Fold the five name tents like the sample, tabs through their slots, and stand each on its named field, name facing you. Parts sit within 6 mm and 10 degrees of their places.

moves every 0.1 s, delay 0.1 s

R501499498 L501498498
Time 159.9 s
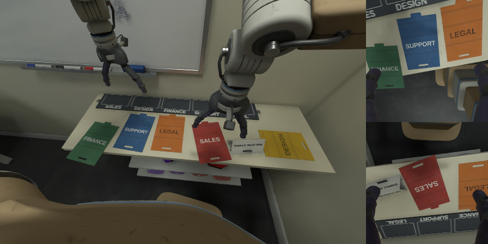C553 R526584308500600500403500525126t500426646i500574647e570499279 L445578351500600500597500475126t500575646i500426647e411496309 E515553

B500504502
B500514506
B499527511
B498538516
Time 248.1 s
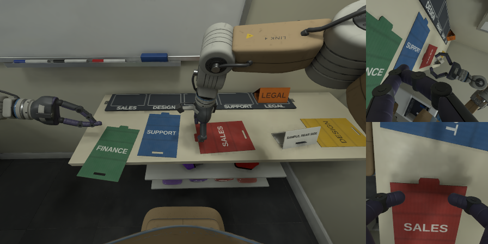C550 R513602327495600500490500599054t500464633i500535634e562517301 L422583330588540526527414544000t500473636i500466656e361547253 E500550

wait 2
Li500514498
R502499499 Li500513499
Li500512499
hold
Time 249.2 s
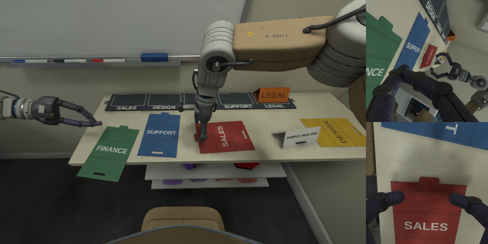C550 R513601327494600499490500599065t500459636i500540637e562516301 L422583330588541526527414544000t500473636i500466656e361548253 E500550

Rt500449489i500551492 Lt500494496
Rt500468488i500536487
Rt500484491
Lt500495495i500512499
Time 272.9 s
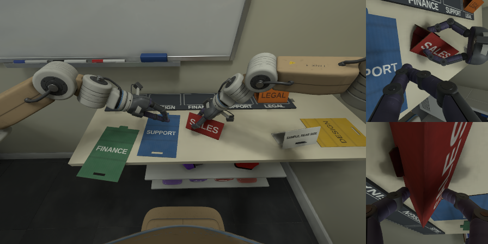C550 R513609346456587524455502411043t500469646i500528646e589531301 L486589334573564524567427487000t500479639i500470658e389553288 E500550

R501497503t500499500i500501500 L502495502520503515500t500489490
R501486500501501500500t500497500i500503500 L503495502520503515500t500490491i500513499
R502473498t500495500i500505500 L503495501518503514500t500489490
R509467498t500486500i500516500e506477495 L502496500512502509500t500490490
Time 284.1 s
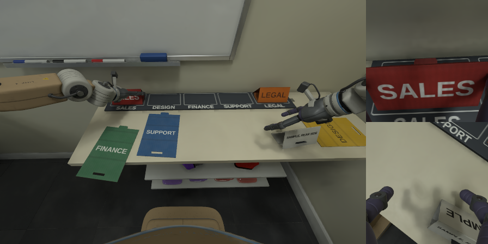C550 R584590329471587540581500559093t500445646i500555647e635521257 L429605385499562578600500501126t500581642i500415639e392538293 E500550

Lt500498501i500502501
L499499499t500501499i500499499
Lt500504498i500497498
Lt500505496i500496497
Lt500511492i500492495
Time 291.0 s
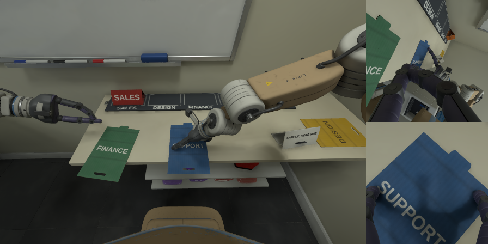C550 R506613326465586538574500567126t500425646i500574646e575523303 L422581330588541526527414544000t500480639i500469658e360538253 E500550

R536504479499498499500 Li500506500
R529504483i500496502 Lt500489490i500506500
R515504491499499498500
Lt500489491i500506500
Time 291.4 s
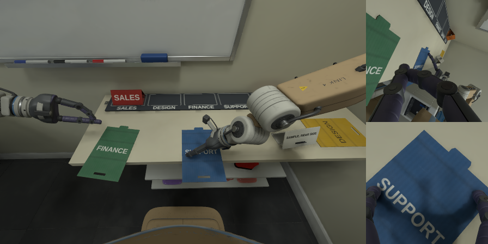C550 R518613320464586537573501569126t500426646i500573647e588522300 L422581330588541526527414544000t500479638i500466658e360538253 E500550

R503503498 Li500516499
Rt500505502i500495502 Lt500488489
Lt500489490
Lt500487489
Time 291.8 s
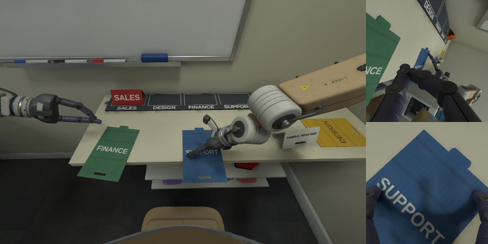C550 R518613320465586537572500569126t500426646i500573647e589522300 L422581330588541526527414544000t500481640i500468658e360538253 E500550

Rt500502501i500498501 L503498500t500485487i500508499
R502497498498501502500i500499501 L521499502500501500500t500488491i500513498
R502488499497502506500t500504501i500498501 L544501504500504500500t500486490i500508498
R508481498495505513500t500511500i500499500 L558502505500505500500t500489492i500514497
R517480495492508520500t500510499i500501499 L559502505501504500500t500489492
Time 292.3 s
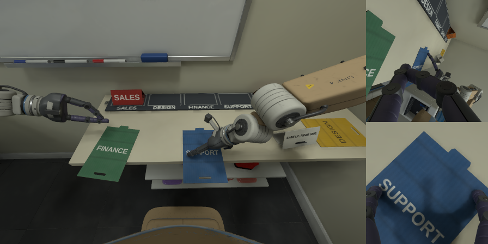C550 R518611320462586535573505568126t500429647i500572647e592522299 L431582331588541523528414543000t500477638i500468657e361539257 E500550

R522482492491509523500t500508499e564517466 L558501505501504500500t500491492i500518497e517506533
R523483490491510524500t500506499e561521459 L558501506500505500500t500494494i500514499e522504537
R523486486491510525500t500505500e556525452 L558502506500505500500t500493493i500517498
R523489483491510525500t500505500 L559502506500504500500t500492492i500513500
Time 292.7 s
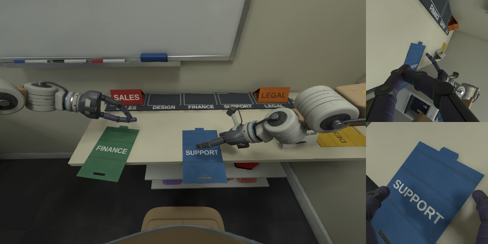C550 R526603316441575532575536555116t500440646i500573647e617527285 L456583334590541516532414541000t500475637i500468656e368541270 E500550

R523492479491509525500t500504500 L559503505500504500500t500493493
R523494477491509525500t500504500 L558504505500504500500
R523496476491510525500 L556510506501504500500t500492492i500515499
R523497475490510526500t500502500 L554518506501504500500t500491492
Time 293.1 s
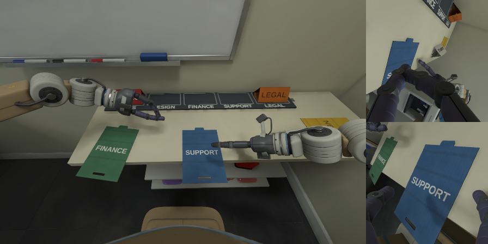C550 R535599308422554533563568537111t500446646i500573646e635538262 L482584337591541509534414539000t500476638i500468657e382545285 E500550

R522501475490509525500t500502500 L552524505500504500500t500492493i500514498
R520508477491509525500t500502500 L550525505500503500500t500491492
R515525481492509523500t500493500i500497501e497522498 L541526504501502500500t500491493i500514498
R511544484491508521500t500497501i500493502e489539516 L530528503501502500500i500513499
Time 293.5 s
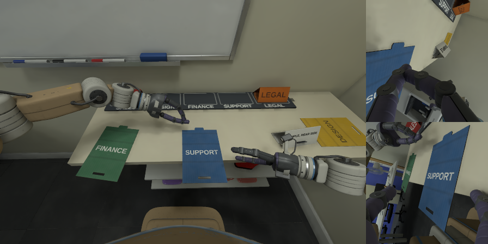C550 R544598299412528540537591518102t500449646i500568648e640543244 L505594339591541503537414536000t500476638i500469657e401551296 E500550

R506557488492507519500t500504501i500489502 L515525502t500492493i500516498
R501559492494506516500t500509501i500485503 L504520500i500513500
R489556492495506513500t500502499i500502497 L499515499t500492492
R476551492495505512500t500503499i500502496 L499510499i500516499
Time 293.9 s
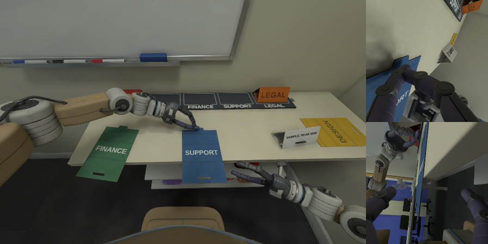C550 R548620295412508547512599505089t500450647i500556651e633563251 L513605340591540501538414535000t500476637i500468657e412557298 E500550

R459534495497504508500i500502496 L498508499t500492492i500513499
R445514499498503503500t500505500i500495498 Lt500489490i500514499
R439503502t500506500i500491499 Lt500489490i500515499
R440500501i500489500 Lt500486487i500515499
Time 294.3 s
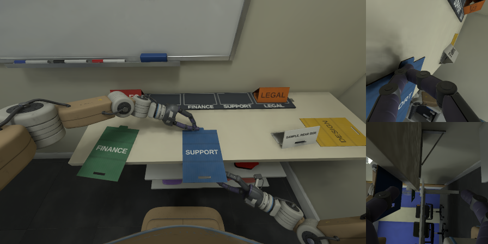C550 R533635294414500551500600501086t500453646i500556647e617585252 L513607341592540501537414535000t500479639i500473657e413558298 E500550

R459499500i500489500 Lt500489490i500517499
R484499499t500496500i500496500 Lt500488489i500511500
Rt500494500i500498500 Lt500487488i500509500
Rt500499500i500497500 Li500509499
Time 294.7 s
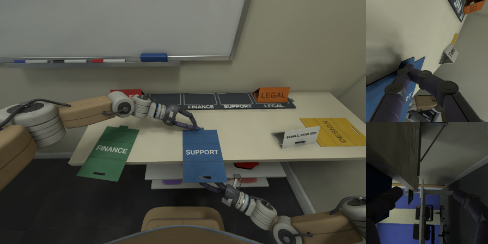C550 R516635294414500552500600500071t500457646i500544647e609591255 L514607341592540501537414535000t500482640i500474658e413558298 E500550

Rt500503500 Li500512499
Lt500482484
R500499500t500501500i500497500 Lt500485487i500508499
R499499501t500505499i500490499 Lt500485487i500505500
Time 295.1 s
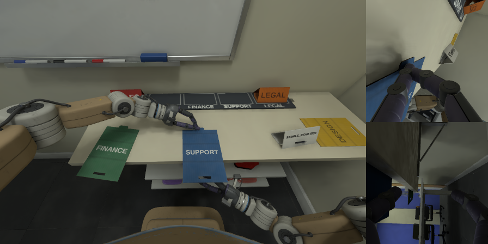C550 R516635294414500552500600500069t500457646i500542647e609591255 L513607341592540501537414535000t500483641i500474658e413558298 E500550

Rt500501500i500498500 Lt500484486i500506500
Rt500501500i500502500 Lt500484487i500508499
R500499499 Lt500484487i500509499
Li500513499
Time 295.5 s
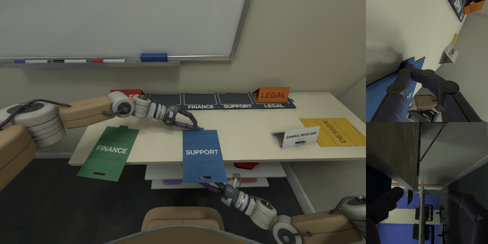C550 R516635294414500552501600500063t500458646i500538647e609591255 L513607341592540501537414535000t500483640i500474658e413558298 E500550

R500492498e503496505 Li500515499
R501474495498501500500e513486508 Li500518497
R502459494496501500500 Li500517497
R501453498493500500500 Li500508499
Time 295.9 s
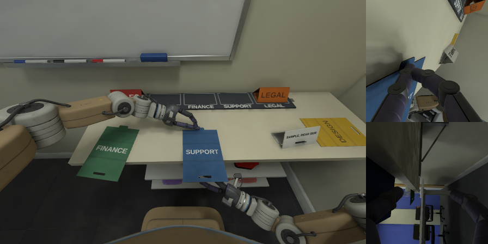C550 R516630293415501552501600499066t500459646i500541647e612588257 L513607341592540501537414535000t500484642i500475658e413558298 E500550

R500451504492499501500 Lt500482485
R499451510491499501500 Lt500479482
R499453517490500501500 Lt500482485i500507499
R500457523490500500500e513467516 Lt500482484
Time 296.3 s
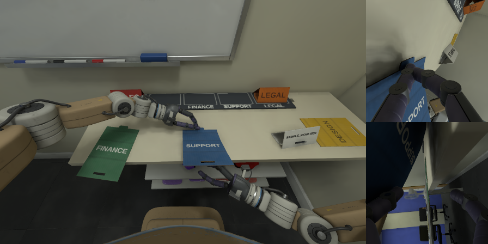C550 R516610295415508552501599486065t500459646i500541647e622576260 L513607341592540501537414535000t500485642i500475658e413558298 E500550

R500460529490499500500 Lt500481484
R499465534490499500500 Lt500480483
R499470538490500500500 Lt500482486
R499476542490500500500t500499499
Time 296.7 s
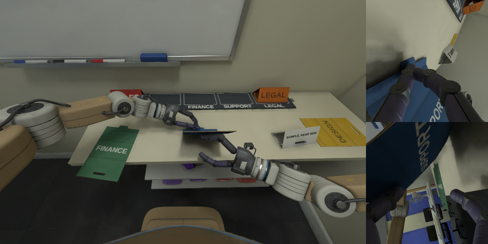C550 R516594308415516550501596471065t500459646i500541647e627561267 L513606341592539502536414535000t500486642i500476658e413558298 E500550

R500482546489500500500
R500489548489500500500t500498500e490474523 Lt500482485
R500495543490500500500 Lt500479482
R500499534492500499500 Lt500481484
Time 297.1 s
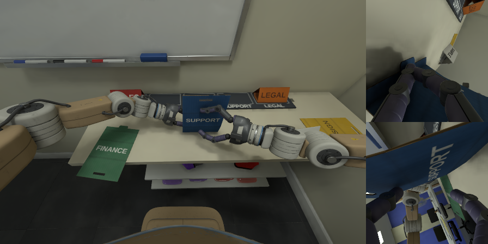C550 R516586327415523547500590457066t500459645i500541647e625549276 L513607341592539502536414535000t500485642i500476658e413558298 E500550

R500501522495500499500 Lt500479482
R500500510 Lt500482485
R499499494501501500500 Lt500480483
R499497472505501500500
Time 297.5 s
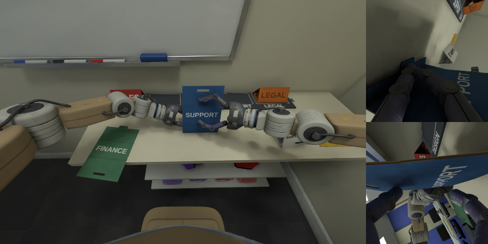C550 R516587338415527545501586450067t500458646i500541647e621546280 L514607341592539502537414535000t500485642i500476658e413558298 E500550

R500498456509500500500t500501500 Lt500480484
R500502452511500500500t500501500 Lt500481484
R500509452511500500500e507522482
R500517453511500501500e503527483
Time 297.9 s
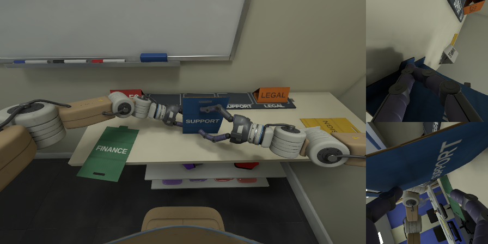C550 R516587322415522548501591460066t500458646i500541647e626551274 L514607341592540502537414535000t500485642i500475658e413558298 E500550

R499523457511499501500e499533482 Lt500480483
R499530460511500501500e496536482 Lt500481484
R499535466511500501500
R500539471511500500500 Lt500480483
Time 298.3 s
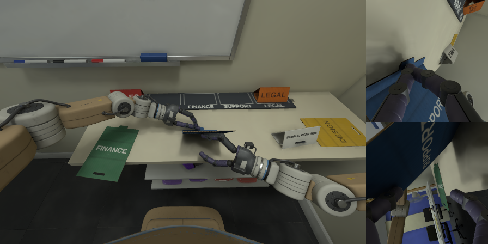C550 R516597304415514551501597475066t500458646i500541647e626564266 L514607341592540502537414535000t500485642i500475658e413558298 E500550

R500534478509500500500 Lt500481484
R499518487
R499505496 Lt500480483
hold
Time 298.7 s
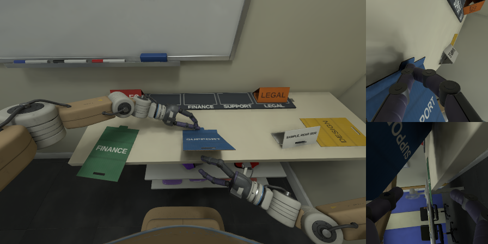C550 R516610295415507552500599487066t500458646i500541647e622575260 L514607341592540502537414535000t500485642i500475658e413558298 E500550

Lt500481484
Lt500483485
R499500499
R496512496503500500500 L501501500t500479482
R492528493506499500500 L504497501t500482485
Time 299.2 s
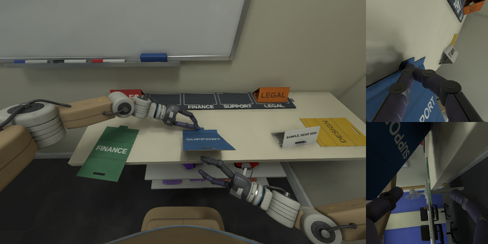C550 R516611295415507552500599487066t500458646i500541647e622576260 L514607341592540502537414535000t500485642i500475658e413558298 E500550

R489536494508500500500 L504493499500500501500t500481484
R488538496508500500500 L502491496i500508500
R488538499506500500500 L500490493t500484487i500508500
R488536501 L499491491i500507500
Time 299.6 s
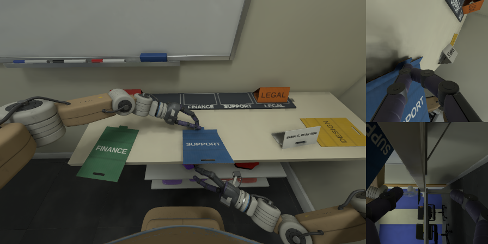C550 R511627292414501551500600498066t500458646i500541647e613587258 L515604340591541502538414535000t500482640i500471658e413557298 E500550

R491524502501501499500 L494494487t500487489i500506500
L487497483i500512499
L480499483500500499500i500512499
R500499499 L476502486500500498500t500487488
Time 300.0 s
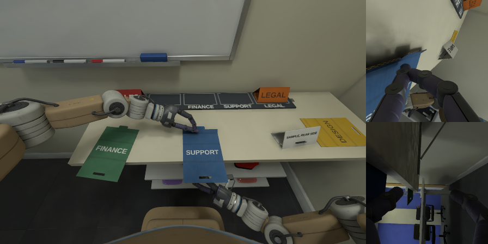C550 R509635293414500552500600500066t500458646i500541647e605594256 L511603334591541502538414535000t500481640i500468658e407556297 E500550

L477505489500501497500t500487489
R500498498t500498500i500502500 L481508491t500486489i500508500
R500487491498500500500e507494505 L489509494i500512498
R500472482496500500500e516487505 L496510497500500499500t500488491i500507499
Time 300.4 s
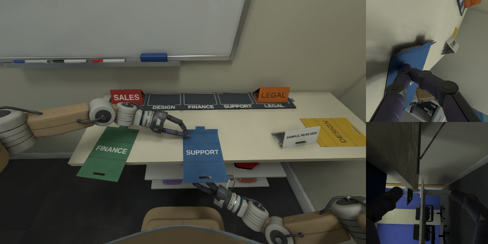C550 R509634293414500552500600499067t500458646i500542647e605593256 L503605330592538502535413535000t500481640i500469658e398558292 E500550

R500459485493500500500e523480507 L499508498t500487490i500511498
R500452496489500500500e524474511 Lt500490492i500510498
R500451507486499500500e523470516 Lt500490491i500511498
R500451514484499501500e520468518 Lt500488490i500512499
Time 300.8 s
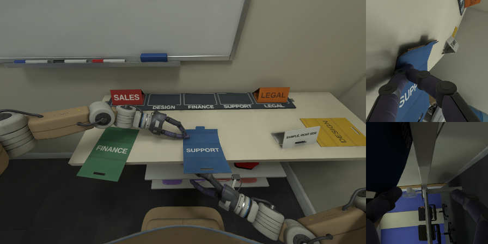C550 R509617289415508552501599486069t500457646i500543647e614586259 L502607330593537502534412534000t500479639i500473657e397560292 E500550

R499455520483500500500e515467521 Lt500489491i500514499
R499460526483501500500e510464525 L500504499t500488489i500512500
R499467533483502499500 Lt500488489i500510500
R499474538483503498500 Li500510500
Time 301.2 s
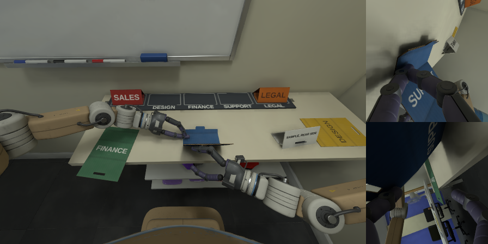C550 R509600299415521549501592461069t500457646i500543647e620571268 L502607330593537502534413535000t500480640i500473657e397560292 E500550

R499483541483505497500t500498500 Lt500485486i500509500
R499491544485507495500 Lt500488489
R499499546487509493500e482462531 Lt500487488i500507500
R499507543489509492500e478469528 Lt500485486i500504500
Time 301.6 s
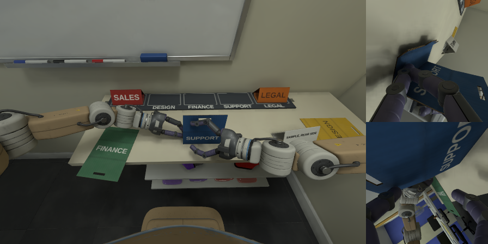C550 R508594318421537549501581441070t500456646i500543647e619554281 L502607330593537502534412535000t500482641i500474658e397560292 E500550

R498507530488507493500e479472523
R499504516485506495500e482471518 Lt500486488
R499503509483505495500 Lt500484486i500506500
R499504506483504494500 Lt500482485i500508499
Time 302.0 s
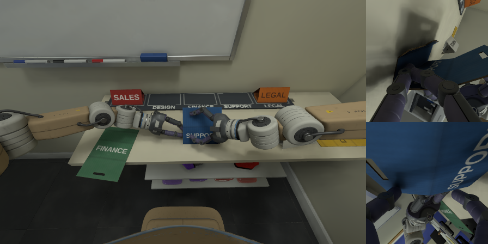C550 R508597329430553548501568426070t500456646i500543647e611541290 L502607330593536502533412535000t500483641i500474658e397560291 E500550

R499504506483504493500t500500501 Lt500480483i500510499
R500505505482504493500 Lt500474485i500514499
R500505503482503493500 Li500510499
R499505502482503494500t500503500i500498500 Lt500484482i500508500
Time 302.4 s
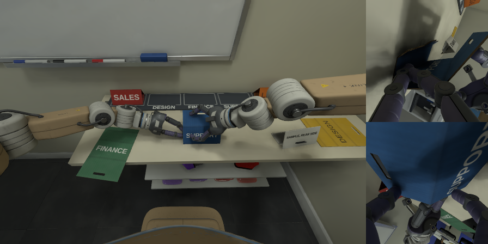C550 R508600332438570536501547412071t500455647i500543647e603531295 L502606330593536502533412535000t500479642i500471658e398560291 E500550

R499506502482502494500t500502499i500496500 Lt500485479i500512499
R499506502482502494500t500506499i500490499 Lt500484479i500510500
R499505501483501494500t500510499i500484498 Lt500483481i500509500
R500506500483501495500t500513498i500482497 Li500508500
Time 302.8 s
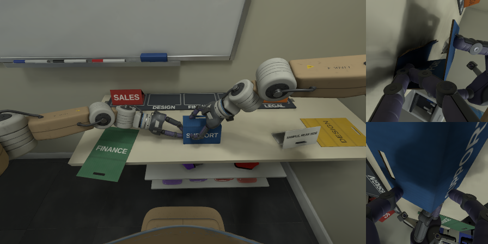C550 R508603333446582518501522403060t500459646i500536646e595527299 L502607330593536502533412535000t500480640i500473658e398560291 E500550

R500504500488501497500t500509499i500489499 Lt500481480i500506500
Rt500505500i500494500 Lt500481481i500505500
Rt500500501i500496500 Lt500480480
Rt500499500i500498500 Lt500479479
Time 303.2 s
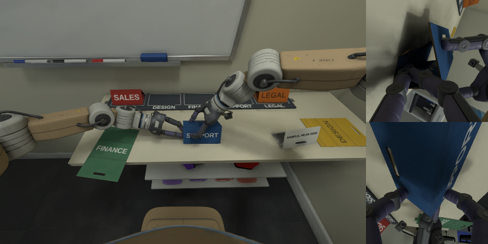C550 R508604333449586506501508400050t500466645i500532646e589526301 L502607330594535502533412534000t500481640i500473658e397561291 E500550

Rt500498500i500499500 Lt500482482
R500502498t500498500i500501500 Lt500479479
R500504497 Lt500482482
R501506496t500498500
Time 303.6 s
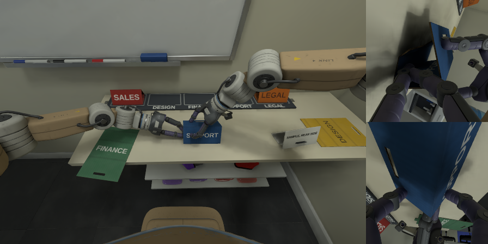C550 R508605332449586507501508400052t500464645i500533646e589526301 L502607330594535502532412534000t500481640i500474658e397561291 E500550

R501506495i500501500
R500505494 Lt500479479
R500504494t500501500 Lt500482482
R500504495t500505500i500494499
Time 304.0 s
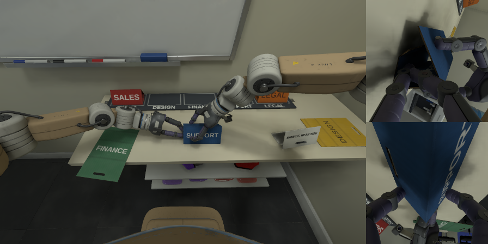C550 R508607331449586507501509400055t500462645i500534646e589527300 L502607330594535502532412534000t500481640i500473658e397561291 E500550

R500504496t500506500i500493499 Lt500481481
R500504496t500507500i500493499 Lt500482482
R500505495
R500505496i500496500
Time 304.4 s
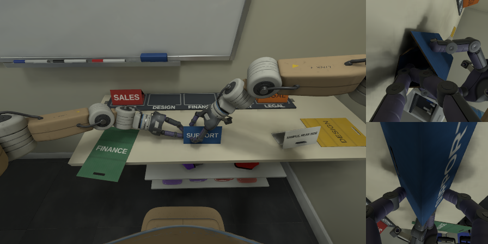C550 R508608330449586507501509400049t500464646i500530645e590528301 L502607330594535502532412534000t500481640i500474658e397561291 E500550

hold
Lt500481481
Lt500482482
Lt500480480
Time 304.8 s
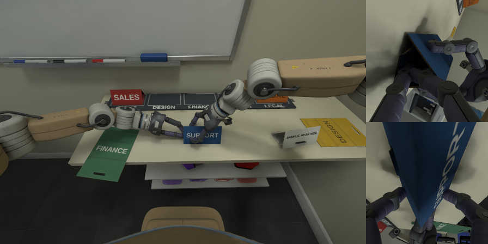C550 R508609329449586507501509400049t500464646i500529645e590529301 L502607330594535502532412534000t500481640i500474658e397561291 E500550

L501503499t500475485
L495498499t500482482
L485493498
R500503498 L473488498t500485481i500513499
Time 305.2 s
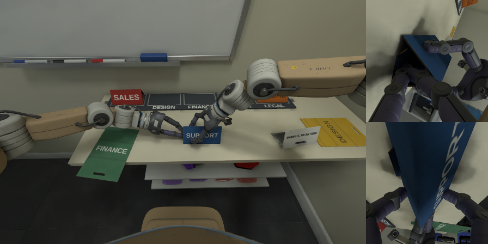C550 R508609329449586507501508400048t500465646i500530645e590529300 L501606330593536502533412535000t500479641i500469658e396560291 E500550

R500503498 L466481499t500487486i500514499
R501500501498500499500 L464470499t500489489
R501498505494499499500 L462461499t500490490
R501497516495499499500t500506499i500492499 L459465500500501501500i500511500e475473486
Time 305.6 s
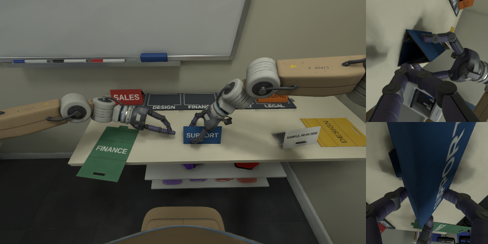C550 R508609330450586504501505400047t500466646i500530646e589529301 L486596330593537502534413535000t500479639i500469658e386553286 E500550

R500498528 L456474501499501502500i500513499
R499499534500499500500i500491499 L454479502499501502500t500490490i500510500
R500500534t500505500 L455482503500500502500t500489490i500514499
R500500535i500493499 L469487502t500488490
